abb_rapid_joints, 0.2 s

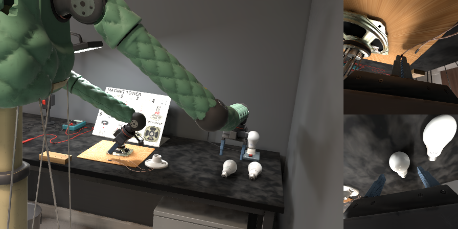R joints 16 48 -13 70 51 -98 7, 655 -715 91, -24 6 -97, -22 -97 0, 88. L joints 59 -2 -110 76 59 -102 -1, 580 -142 42, 3 59 -81, -100 1 -2, 3. Torso joints 931. Base. Camera -1024 -777 659, 95 21 -23, 23 -97 8
T_ROB_R: MoveAbsJ [16.5,48.0,-12.8,70.5,51.1,-97.9,6.8], vmax, fine, tool0;
T_ROB_R: g_MoveTo 87.6;
T_ROB_L: MoveAbsJ [59.0,-1.8,-110.2,75.7,59.5,-102.4,-0.8], vmax, fine, tool0;
T_ROB_L: g_MoveTo 3.5;
Set_torso [931.2];
Set_base [0.0,0.0,0.0];

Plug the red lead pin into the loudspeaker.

T_ROB_L: MoveAbsJ [59.1,0.8,-108.8,79.5,57.5,-98.4,6.3], vmax, fine, tool0;
T_ROB_L: g_MoveTo 0.0;
